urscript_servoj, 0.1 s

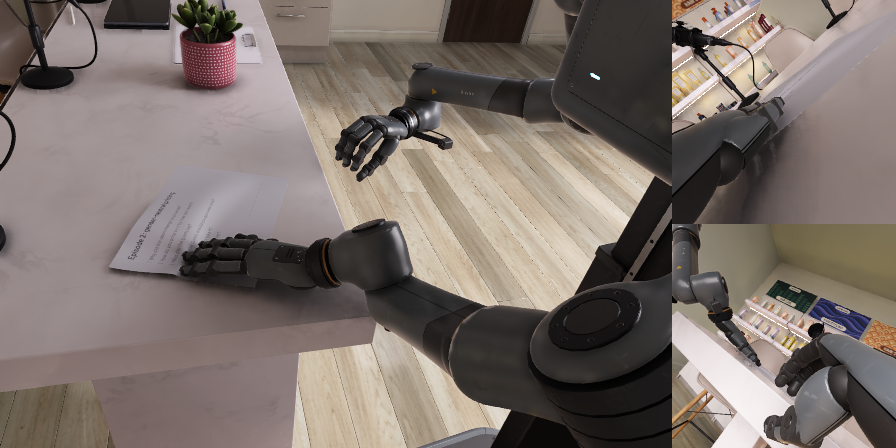R joints -40 6 52 94 122 -89 -102, 192 -442 926, 69 33 -65, 58 28 76, 33, tips 17 22 124, 26 71 125, 6 71 125, -15 72 121. L joints 56 4 -110 72 -17 -52 112, 439 -231 873, 30 -19 -93, -77 52 -36, 28, tips 57 -103 74, 33 -143 97, 6 -153 101, -22 -144 98. Torso joints 812. Camera 554 279 1419, -33 -72 -62, -93 35 9
servoj([-0.6905, 0.0984, 0.9013, 1.6465, 2.1312, -1.5562, -1.7772]) # right
rq_move(167) # right
set_thumb([0.017, 0.022, 0.124]) # right
set_index([0.026, 0.071, 0.125]) # right
set_middle([0.006, 0.071, 0.125]) # right
set_ring([-0.015, 0.072, 0.121]) # right
servoj([0.9697, 0.0702, -1.9143, 1.2616, -0.2910, -0.9142, 1.9530]) # left
rq_move(180) # left
set_thumb([0.057, -0.103, 0.074]) # left
set_index([0.033, -0.143, 0.097]) # left
set_middle([0.006, -0.153, 0.101]) # left
set_ring([-0.022, -0.144, 0.098]) # left
set_torso([0.812])

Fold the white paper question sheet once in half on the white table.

servoj([-0.6900, 0.0995, 0.9016, 1.6466, 2.1314, -1.5556, -1.7753]) # right
rq_move(168) # right
set_middle([0.006, 0.071, 0.124]) # right
servoj([1.0094, 0.1241, -1.9193, 1.3245, -0.2588, -0.8036, 1.8958]) # left
rq_move(226) # left
set_index([0.032, -0.138, 0.102]) # left
set_middle([0.006, -0.143, 0.111]) # left
set_ring([-0.021, -0.137, 0.105]) # left
